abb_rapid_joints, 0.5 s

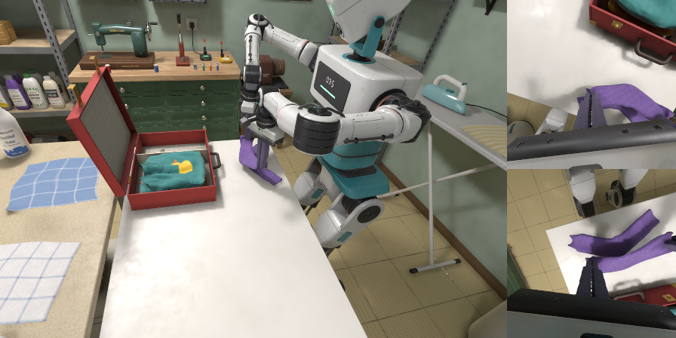R joints 111 46 -118 126 95 -71 -79, 354 -177 88, 0 0 -100, 42 91 0, 3. L joints 97 16 -101 111 -86 79 122, 353 13 89, 0 0 -100, 47 -88 0, 4. Torso joints 343. Base. Camera 618 729 681, -24 -74 -63, -96 26 7
T_ROB_R: MoveAbsJ [111.1,45.5,-118.0,126.2,94.9,-71.3,-78.8], vmax, fine, tool0;
T_ROB_R: g_MoveTo 3.0;
T_ROB_L: MoveAbsJ [97.5,16.1,-101.1,110.7,-86.4,79.0,121.7], vmax, fine, tool0;
T_ROB_L: g_MoveTo 3.5;
Set_torso [342.8];
Set_base [0.0,0.0,0.0];

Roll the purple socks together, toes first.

T_ROB_R: MoveAbsJ [111.7,46.6,-117.8,129.7,94.4,-71.9,-77.2], vmax, fine, tool0;
T_ROB_R: g_MoveTo 0.0;
T_ROB_L: MoveAbsJ [97.7,15.6,-100.9,113.9,-86.2,79.2,125.7], vmax, fine, tool0;
T_ROB_L: g_MoveTo 0.0;
